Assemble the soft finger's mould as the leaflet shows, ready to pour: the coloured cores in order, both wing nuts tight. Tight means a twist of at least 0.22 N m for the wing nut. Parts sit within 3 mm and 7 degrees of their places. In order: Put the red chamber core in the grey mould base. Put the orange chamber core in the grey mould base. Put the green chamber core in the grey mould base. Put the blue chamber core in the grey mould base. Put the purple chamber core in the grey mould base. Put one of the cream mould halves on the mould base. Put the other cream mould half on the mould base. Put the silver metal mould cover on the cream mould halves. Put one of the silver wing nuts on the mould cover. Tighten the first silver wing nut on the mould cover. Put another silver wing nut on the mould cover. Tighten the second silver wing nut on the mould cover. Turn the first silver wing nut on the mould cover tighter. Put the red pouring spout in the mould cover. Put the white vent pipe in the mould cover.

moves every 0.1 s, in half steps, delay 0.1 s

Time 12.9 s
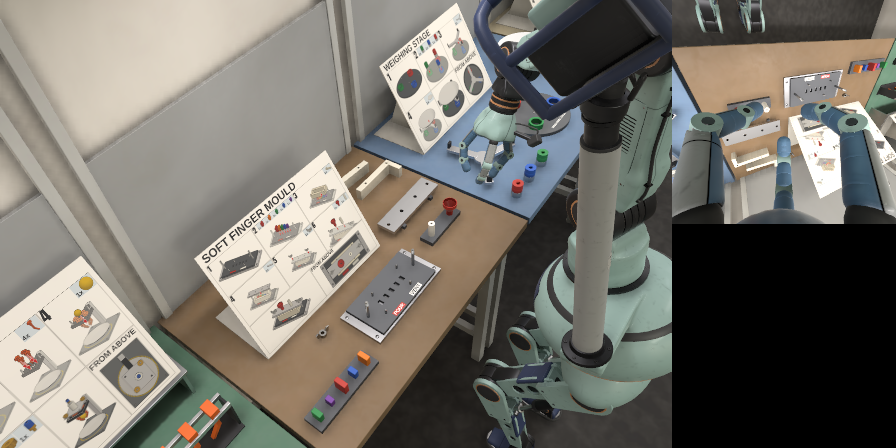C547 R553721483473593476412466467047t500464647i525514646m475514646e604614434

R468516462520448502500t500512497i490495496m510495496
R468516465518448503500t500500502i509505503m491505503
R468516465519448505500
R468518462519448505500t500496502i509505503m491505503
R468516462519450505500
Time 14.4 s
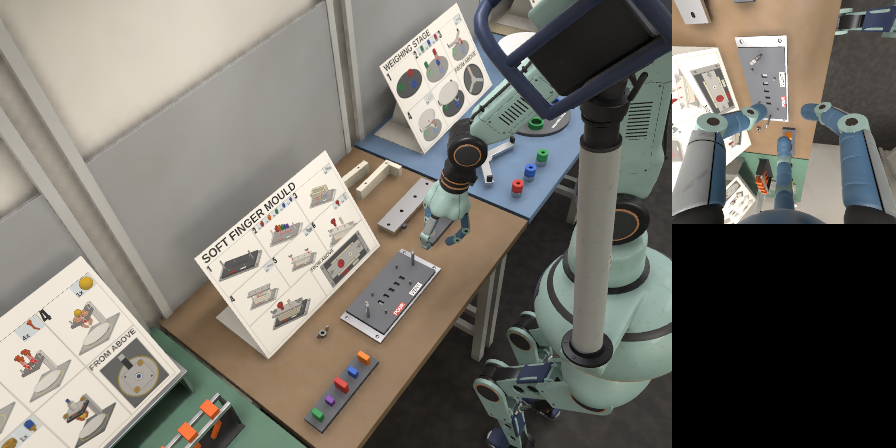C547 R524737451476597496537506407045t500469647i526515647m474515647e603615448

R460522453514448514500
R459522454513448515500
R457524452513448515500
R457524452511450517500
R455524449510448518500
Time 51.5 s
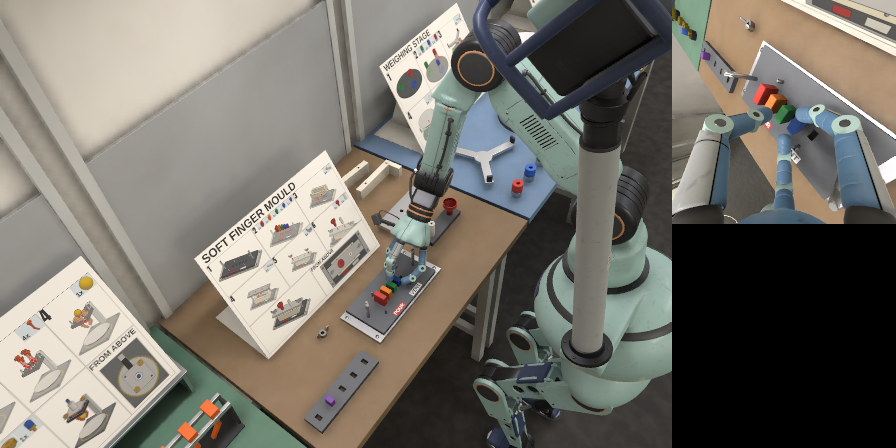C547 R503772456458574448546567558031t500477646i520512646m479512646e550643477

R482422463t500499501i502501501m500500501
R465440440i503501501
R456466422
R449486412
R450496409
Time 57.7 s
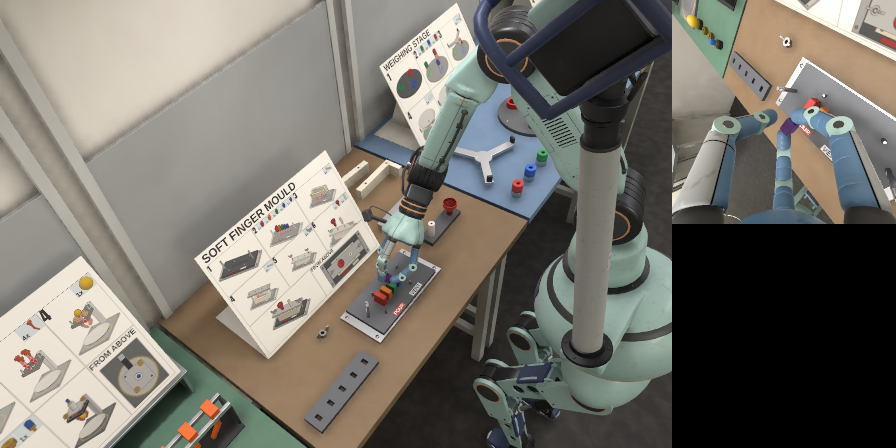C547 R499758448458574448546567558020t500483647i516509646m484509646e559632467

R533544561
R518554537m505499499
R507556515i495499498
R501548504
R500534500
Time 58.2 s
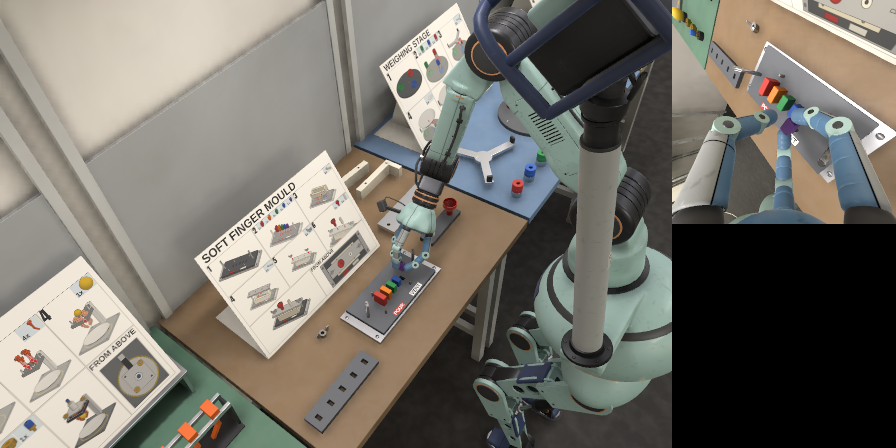C547 R506769461458574447546567558020t500483647i516509647m484509647e555640478

R500520500m505499498
R500508500
R500502500
hold
hold
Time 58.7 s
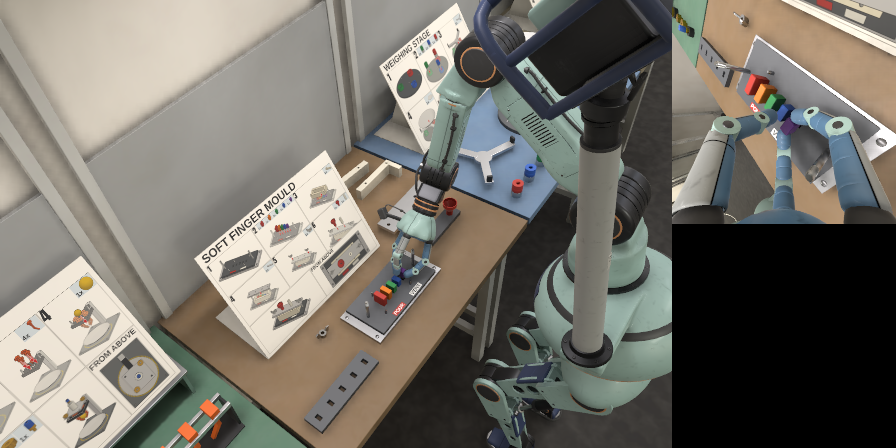C547 R506774461458574448546567558020t500483647i516509647m484509647e552643480

hold
R500504500500498503500m506499498
R502508499498498504500
R500510500497498503500m506499497
R500508500
R501508502
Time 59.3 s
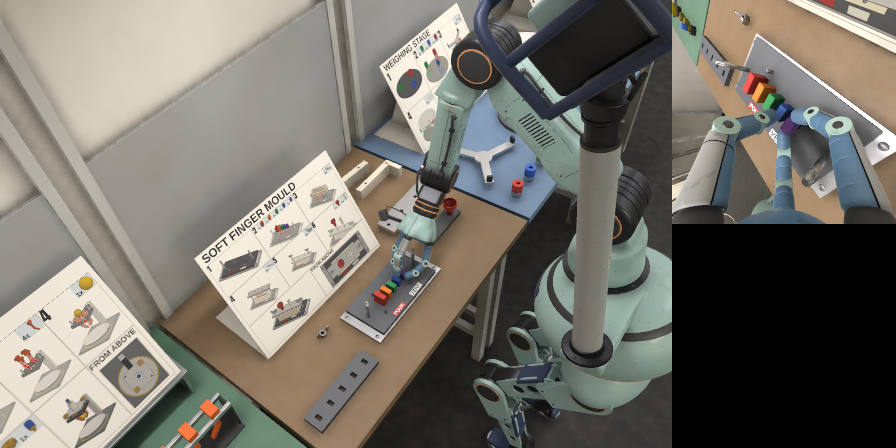C547 R507776461458573446544569558020t500483647i516509647m485509647e551645482

R501508502
R500506500
Ri494499497m505500498
hold
Ri494501498
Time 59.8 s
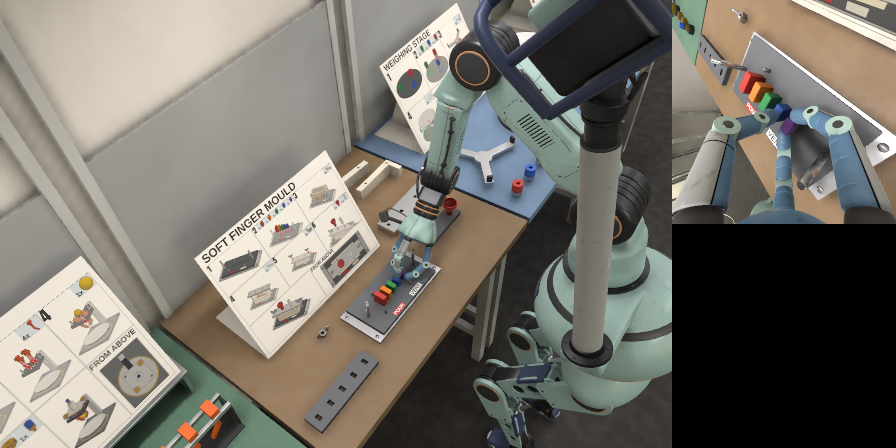C547 R507777461457573446544569558019t500483647i516508646m485509646e551647482

hold
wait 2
R500502500t500494500i499504499m500503499
Ri500505499
Ri501506499m499503499
Ri501507500m499503500
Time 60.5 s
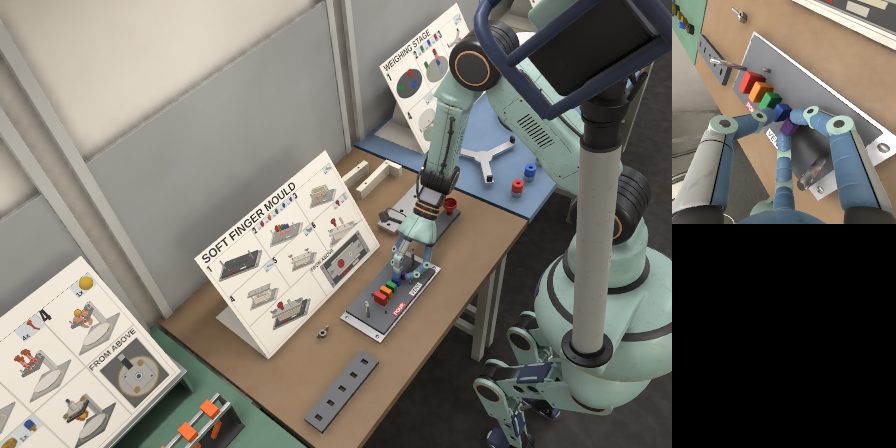C547 R507777461458573446544569558024t500478647i516508645m483510646e550647482

Ri502507501m499502500
Ri503507501m499502500
Ri503507502m498500501
Ri504508502m498499501
Ri505508503
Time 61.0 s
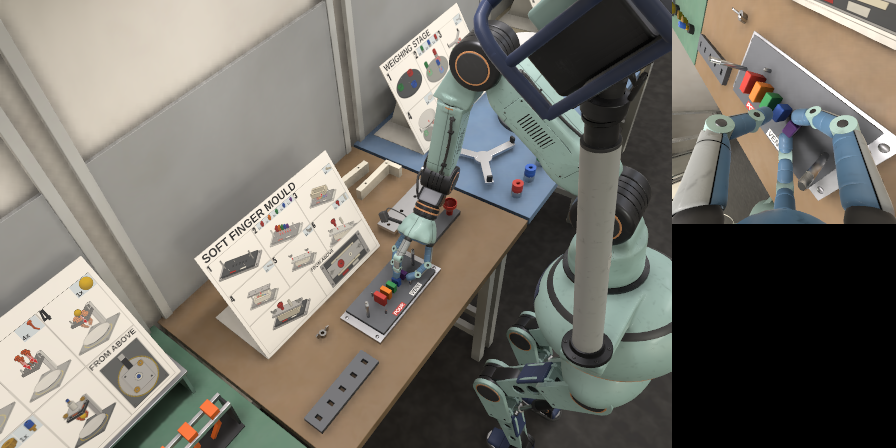C547 R507777461458573446544569558028t500477647i517509644m482513646e551647482

R498500501t500497500i508510503m496501500
R500478503i509511503
R500454506t500497500i509511502m495501500
R497434521i504502500m498500500
R495428541i499496499
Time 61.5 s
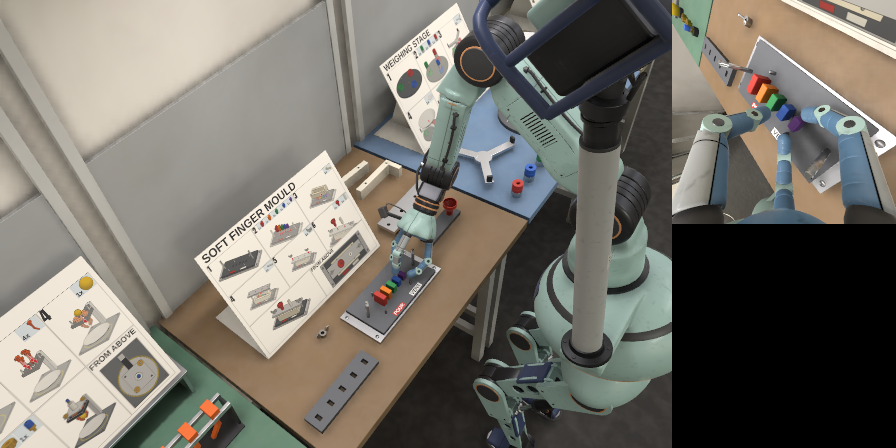C547 R507772462458573446544568558040t500474647i524519647m477513646e554643480

R491444567502500499500i497494499m501500500
R487470587
R486488595500500497500
R486496598502500496500
R486500598i500499500
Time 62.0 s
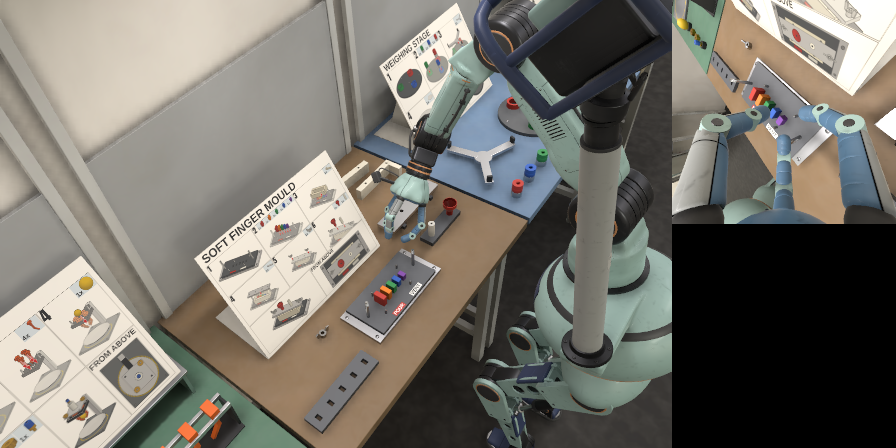C547 R504760481458574447545567559038t500473647i523514647m477513646e561638482

R484500599
R486500598502502499500
R486500598504502499500
R487500600504500499500
R487500600503500497500
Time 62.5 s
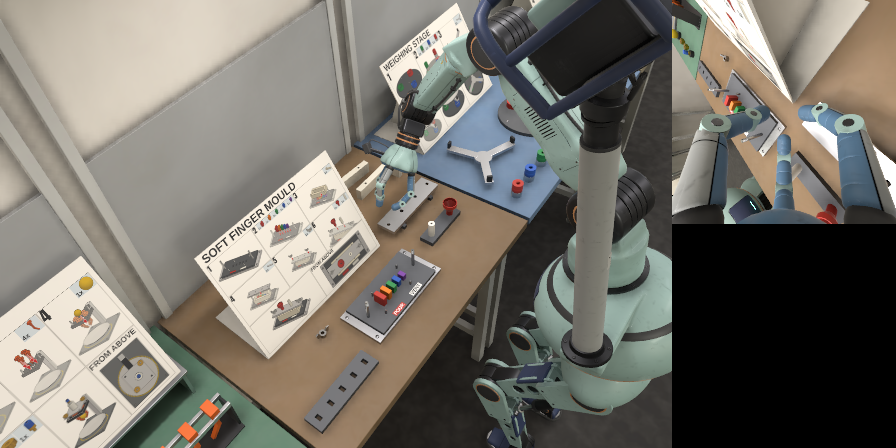C547 R500760508460576449547565560038t500473647i523514646m477513646e560647494

R486502598
R486502598
R486500598504500499500
R486502598
R485516591504502499500
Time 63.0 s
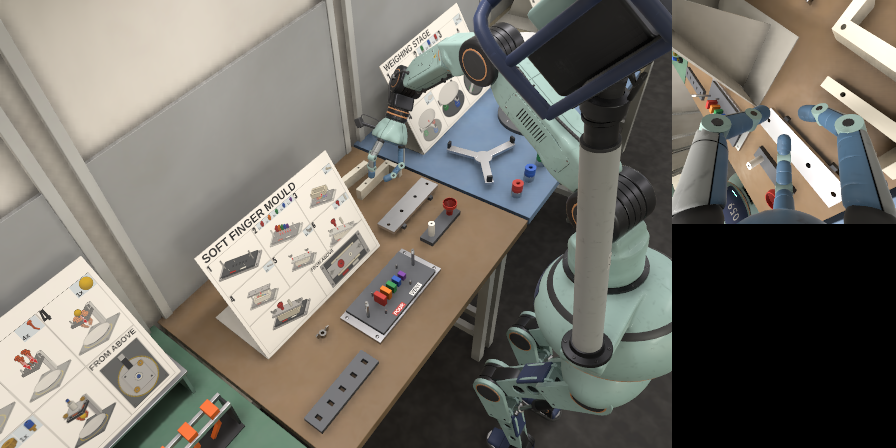C547 R497760536462577450548563561038t500473647i523513646m477513646e559662506

R489530580
R491542557
R494550534
R497544515
R498534507
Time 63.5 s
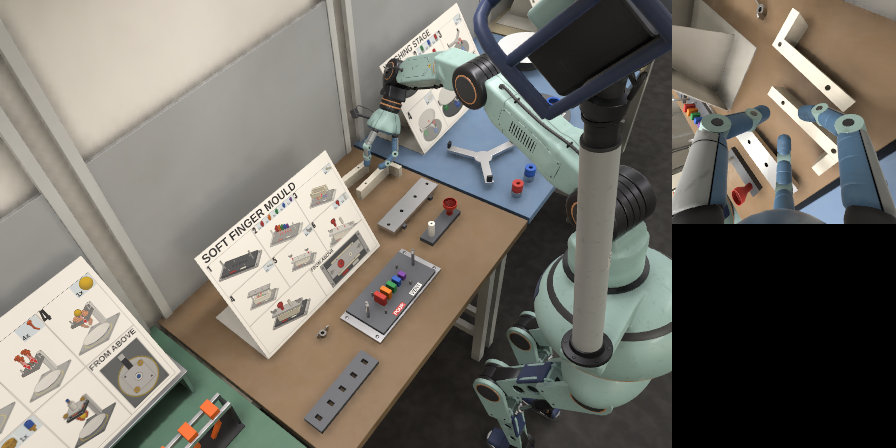C547 R494768554462579451549562562038t500473647i523513646m477513646e558684516

R498520501
R500510500
hold
hold
hold
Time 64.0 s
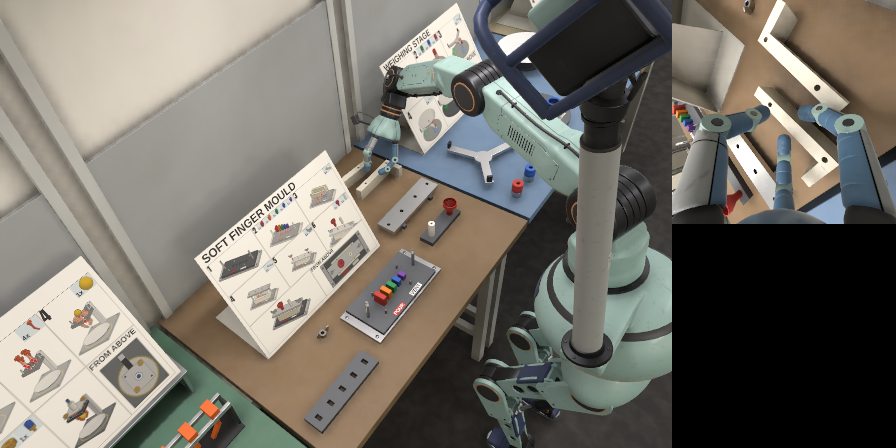C547 R494773555461579452549562562038t500473647i523513646m477513646e558688517

R507512499500502500500
R514524498
R513528500500502500500
R504526499
R500516500
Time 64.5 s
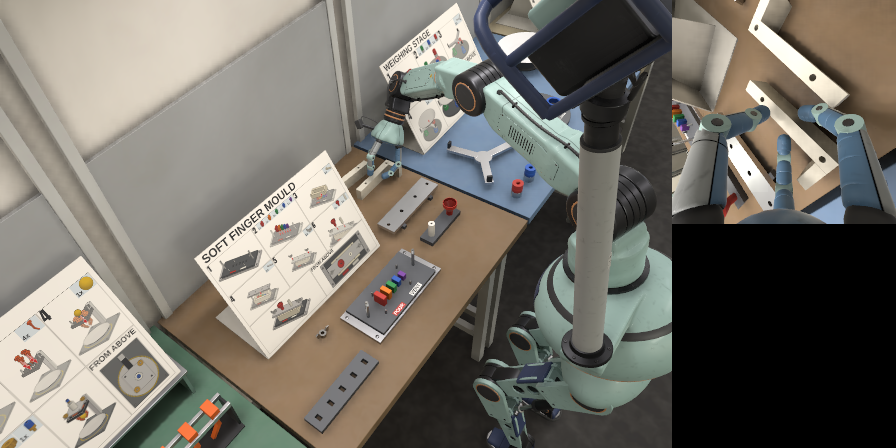C547 R496778555461578452549562561038t500473647i523513646m477513646e558688518

hold
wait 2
Rt500512500i490494500m510494500
hold
Rt500512500i489494500m510494500
Rt500501498i498499498m502499498
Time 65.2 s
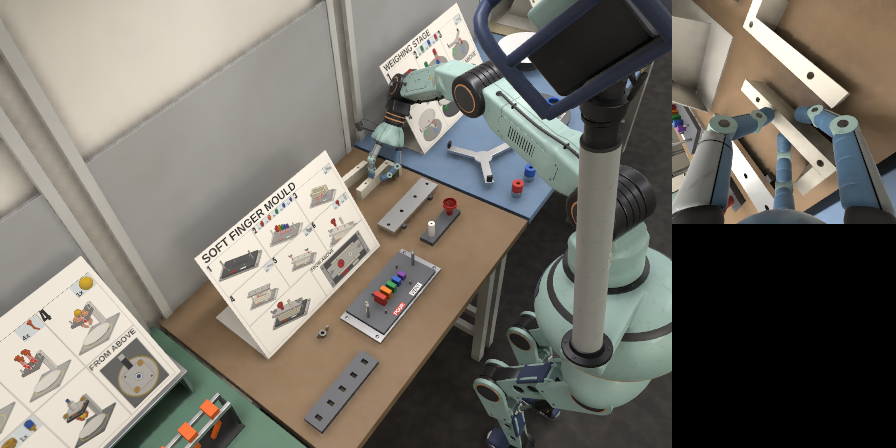C547 R496780555461579452549562561023t500481647i517510647m483510647e558690518

Rt500503496i495497496m504497496
Rm505497496
Rt500509497i490495496m510495496
Ri490494496m511495496
Rt500509498i489494495m512494495
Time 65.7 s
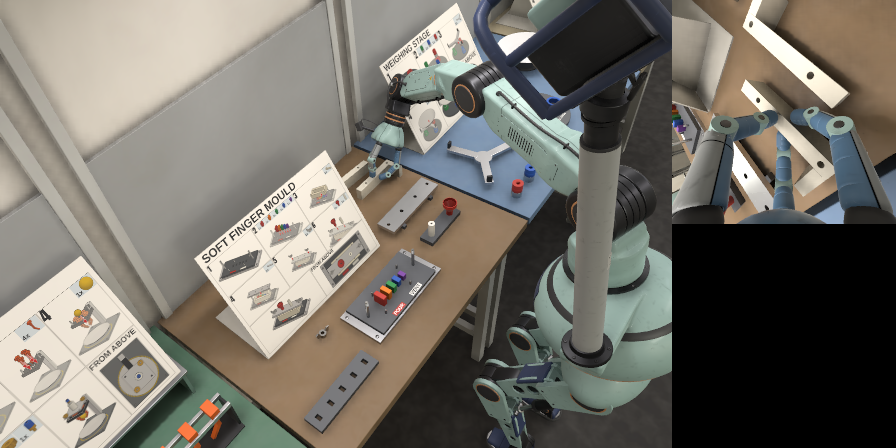C547 R496780555461578452549562561018t500484645i515508646m485508646e558690518

Rt500509497i488493494m513493494
Ri486493493m514493493
Rt500510496i485492492m515492492
hold
Rt500512495i483491491m517491491
R500498500
R500490500
R500472500i483491490m518491490
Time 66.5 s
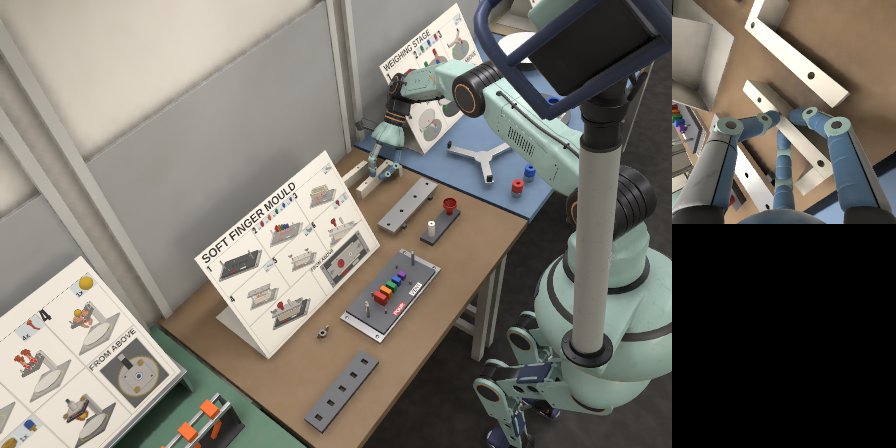C547 R496779555461578452549562561015t500486646i514508646m486508647e558690518

R500448500502500499500
R500424500t500507496i481492489m518492489
R500406500
R502396493
R507396481t500506497i481494489m519493489
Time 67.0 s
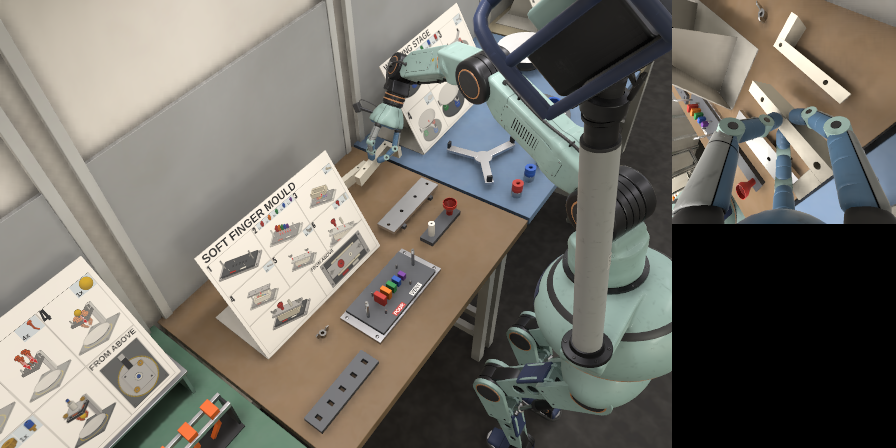C547 R496760555461579453550561561012t500489644i514507646m486507646e559679515

R516414457
R526440431496500501500
R530468412i481495490m518494490
R533488402497498503500
R527498396497498503500
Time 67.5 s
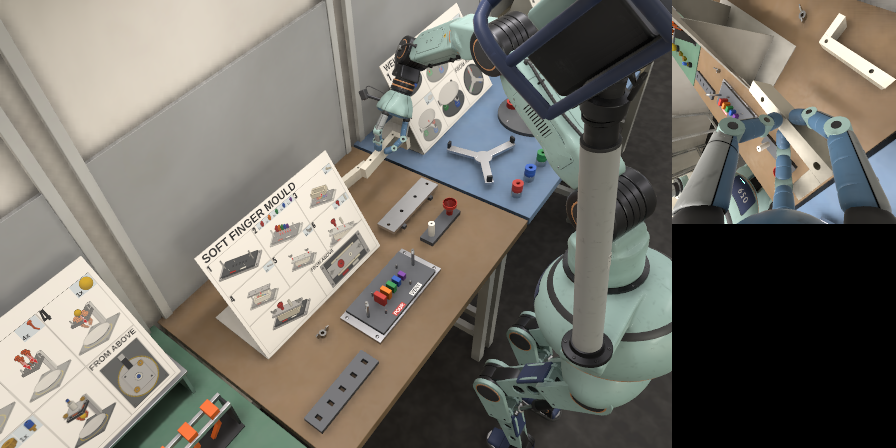C547 R502743538460578452549563560012t500489644i514507646m486507646e564655504

R517500396496498501500t500505498i481495490m519494490
R508500394496498501500
R501500395496500501500t500504498
R495500395496500501500i480496490
R489500397497498503500t500504498m520495489
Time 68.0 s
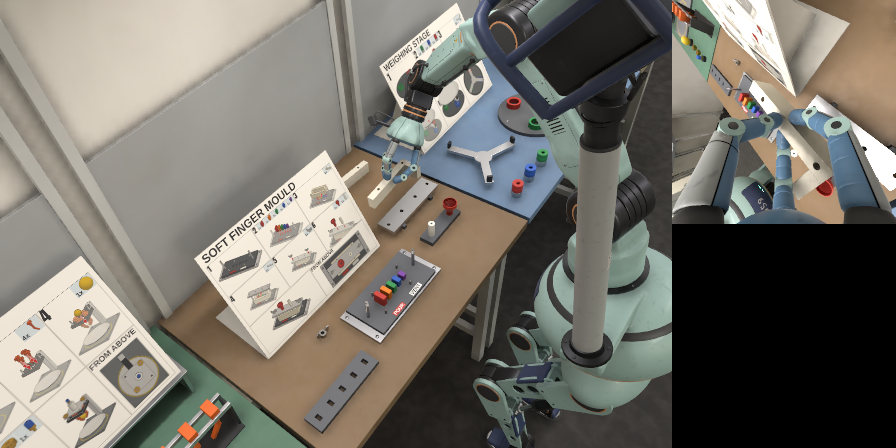C547 R505743509458575449548566558013t500489645i514507646m486508646e568639489

R486500397497498503500
R483500396t500503499
R481500396496500501500
R481498396
R479504397497500503500
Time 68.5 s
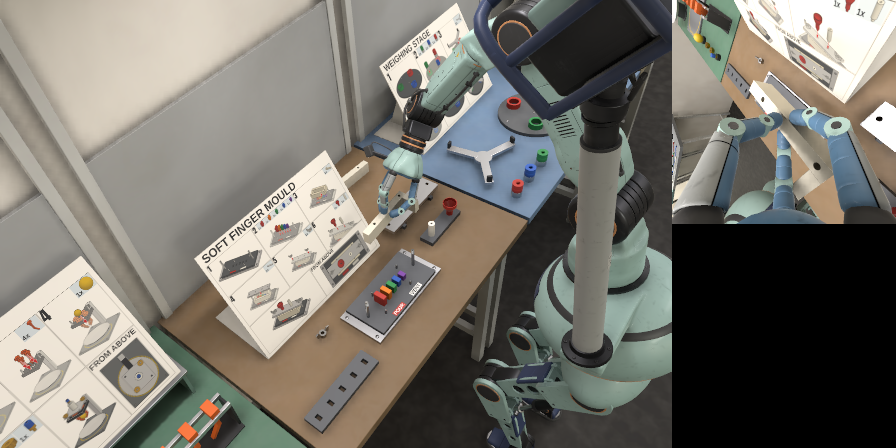C547 R500743480457573447546568557013t500489645i514508646m486508646e568631476

R480514402495500504500t500502499
R486538421m521495489
R490568454i479496489
R495582481
R499578496
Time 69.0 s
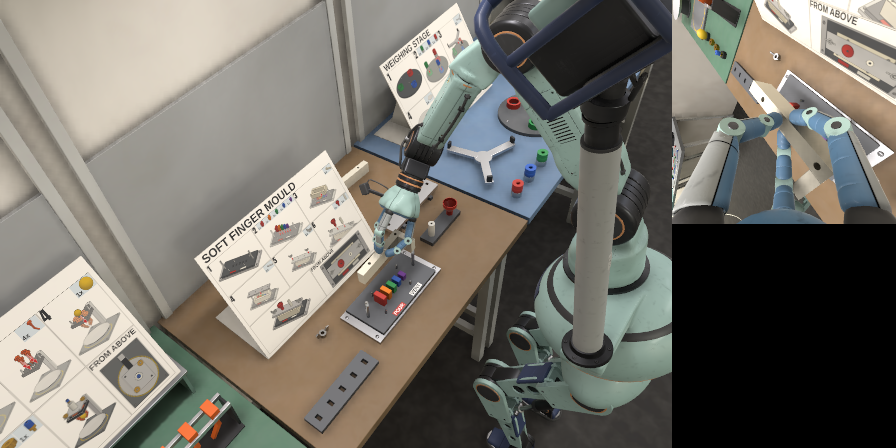C547 R496754460456571445545570556013t500489645i514508646m486508646e562632471

R500562500t500501499
R500546500t500501500
R500528500m521495488
R500512500
R501504502
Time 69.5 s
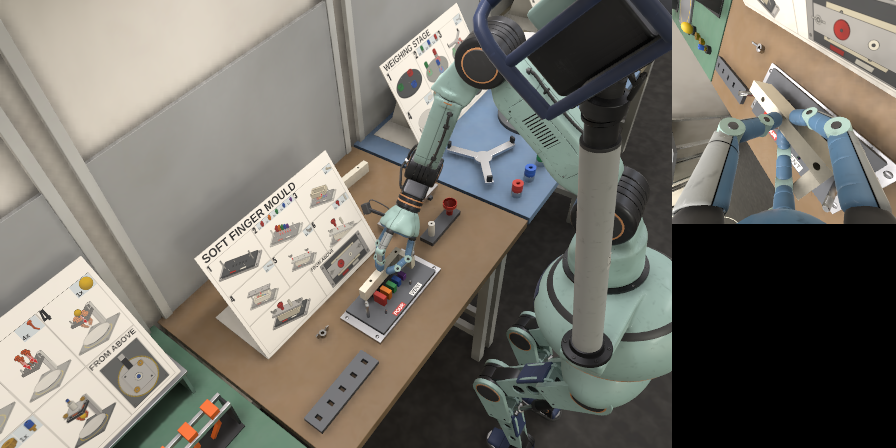C547 R496768459456571445545570555013t500489645i514508646m486508646e552642477

R501502502
R500500500
hold
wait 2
R500508500495498504500
R500514500491498508500
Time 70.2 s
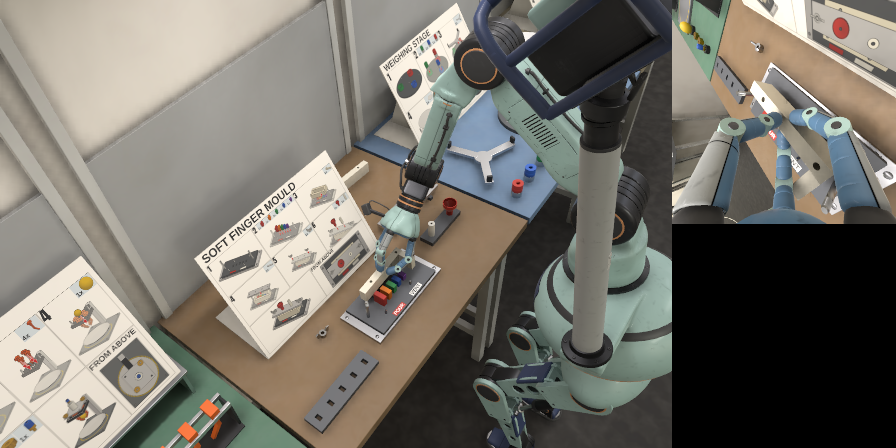C547 R496768459456571445545570555013t500489645i514508646m486508646e552642477

R498516501492500506500
R500512500
R502510499
R500510500
hold
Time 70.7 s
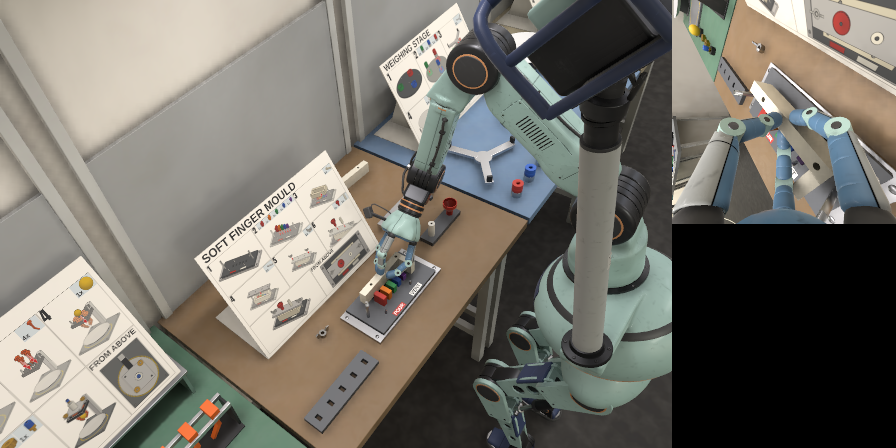C547 R496772459453567442541574552013t500489645i514508646m486508646e549647481

R500502500
hold
hold
R500502500i485495492m515495492
R500504500t500501500i494499498m506499498
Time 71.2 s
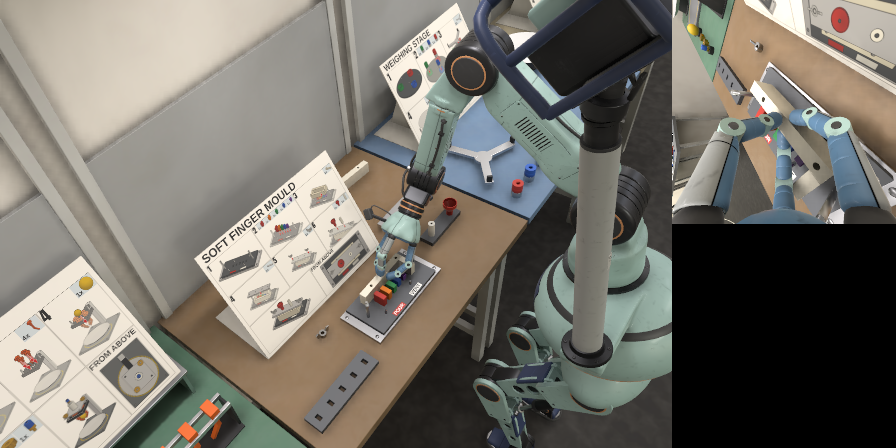C547 R496773459453567442541574552013t500489645i514508646m486508646e548648481

Rt500499500i501501500m499501500
R500498500t500497500i503502500m497502500
Rt500494500i504502500m496503500
Rt500489501i507504500m492504500
R500498500t500490501i505503500m494504500
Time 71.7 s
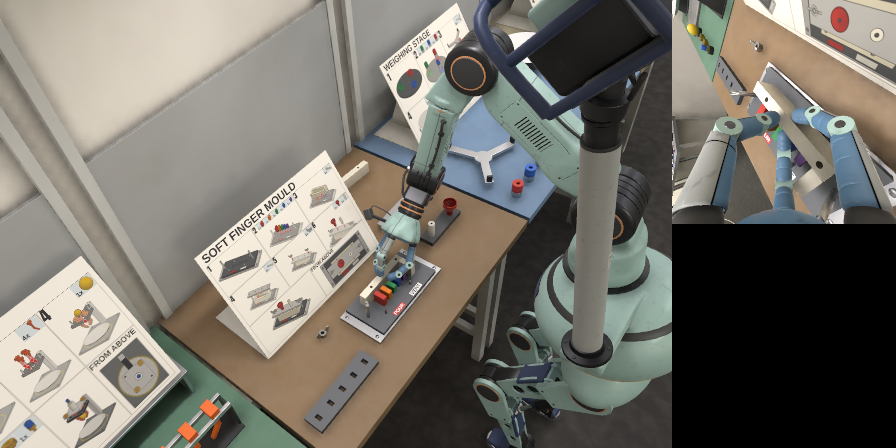C547 R496773459453567442541574552021t500485645i518510647m483510646e548648481

Rt500493501i503502500m494503500
Rm499501500
Rm501500500
Rt500499500
hold
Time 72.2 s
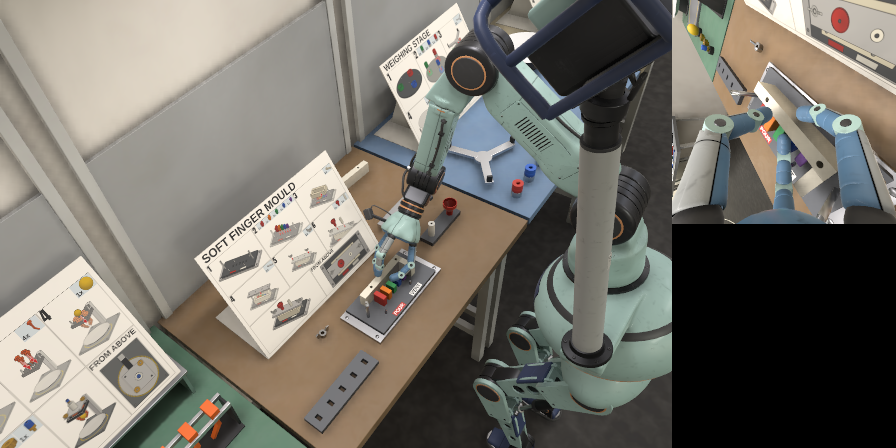C547 R496773459453567442541574552034t500476646i522512647m478513646e548648481

R501496502t500497500i501501500m499501500
R502476506
R503456516
R508450543502502499500m499500500
R511456572504502499500
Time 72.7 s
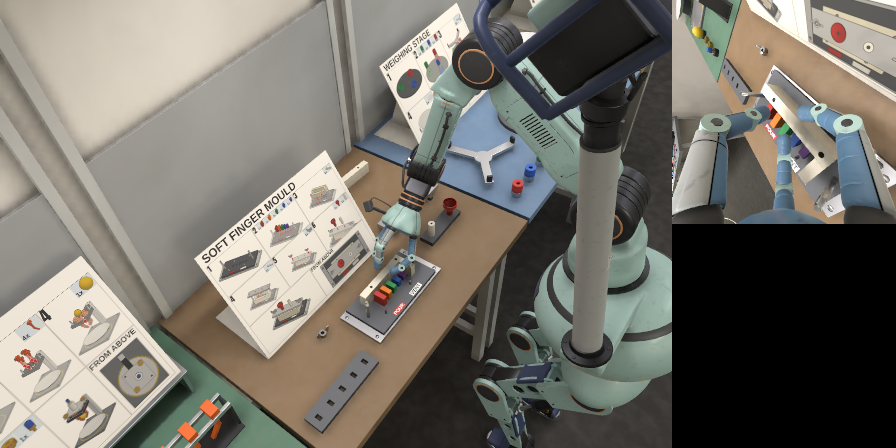C547 R497766462453567442542574552037t500473647i523513647m477514646e551644480

R512470589507502499500
R510484596506504498500
R503490600506504498500
R496492598507504499500
R487490600509504498500
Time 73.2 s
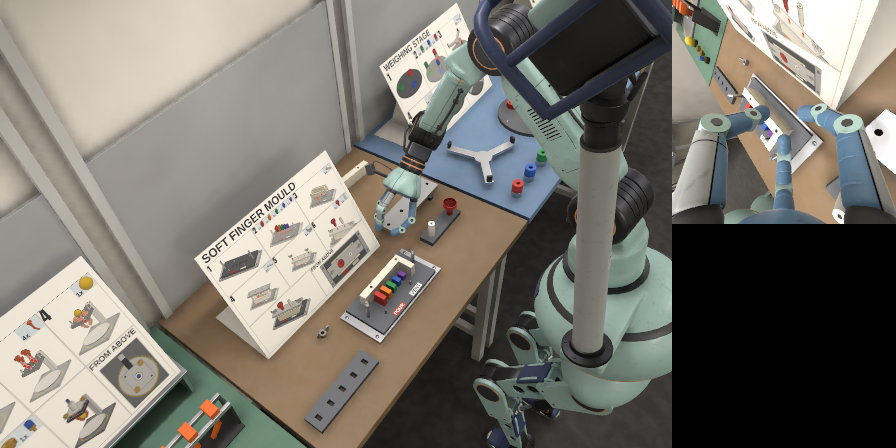C547 R499760488452571448544571555038t500473646i523513647m477513646e559641485

R482490596507504499500
R475490597507504499500
R471492593507504499500
R468490592506504500500
R465490592506504500500
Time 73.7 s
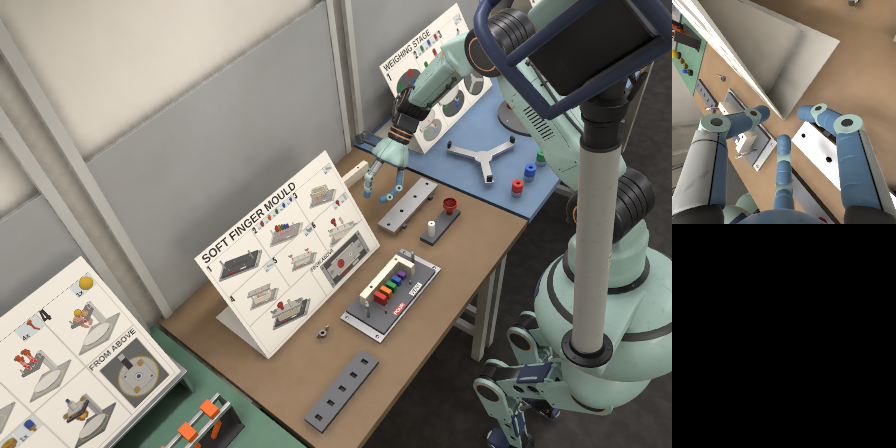C547 R492757514452574454547567558038t500473646i523513647m477513646e560648494

R464490593506504500500
R461490590506504500500
R461492588507502499500
R465492582507504499500
R468492571506504500500
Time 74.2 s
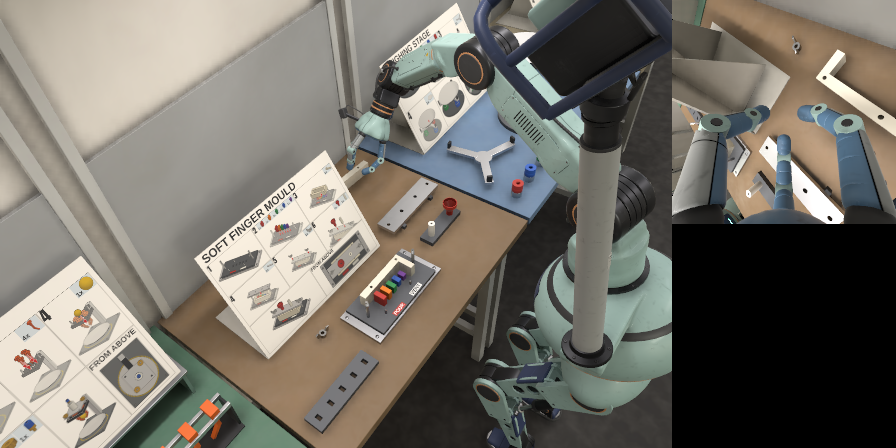C547 R482755540452577459549563560038t500473646i523513647m477513646e556661503

R474494559
R481496545503502500500
R484498534
R491498518503502500500
hold
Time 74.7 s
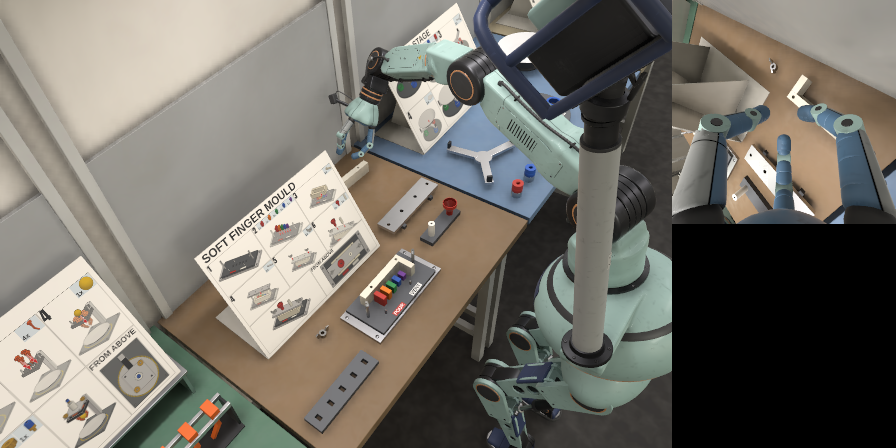C547 R476754553451578461550561561038t500473646i523513647m477513646e554675510

hold
hold
R500502500
R500512500e500510500
R502528499e502528499
R502542499e502544499
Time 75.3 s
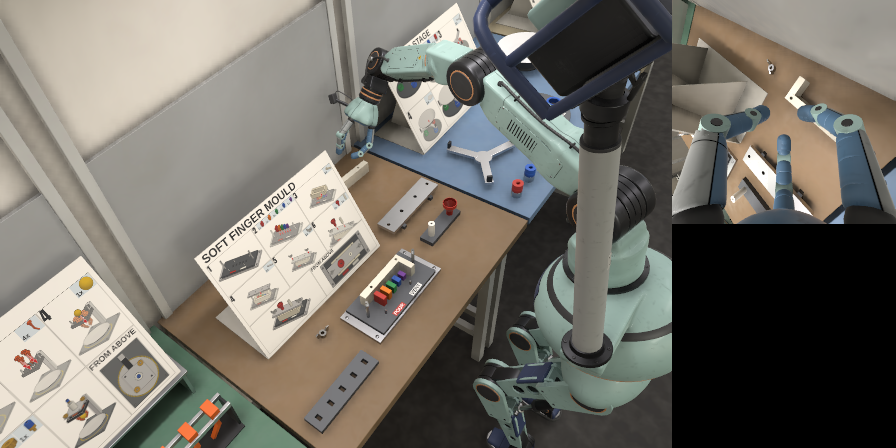C547 R476754553451579462551561561038t500473646i523513647m477513646e554676510

R500548500e500550500
R498544501e500546500
R498540501e500542500
R500536500e500538500
R500536500e500536500
